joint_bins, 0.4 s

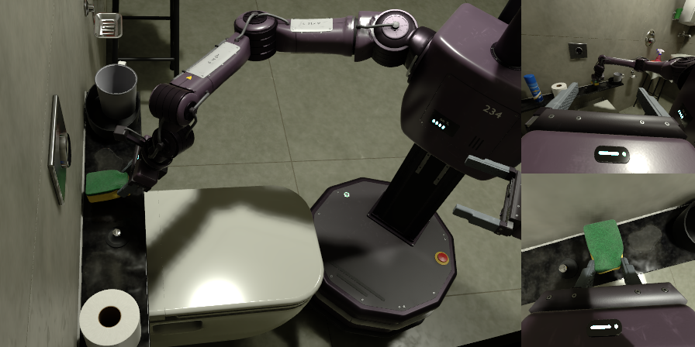R joints 64 61 -59 70 -75 -40 -37, 589 -538 69, 29 -41 -86, -83 -56 0, 46. L joints 25 26 23 144 -84 19 -95, 346 66 392, 23 -97 -7, -97 -23 -3, 110. Torso joints 537. Camera 1066 1 1150, -53 -24 -81, -59 80 14

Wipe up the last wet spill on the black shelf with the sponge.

113 167 134 140 129 150 127 103 128 128 128 128 128 128 128 255 128
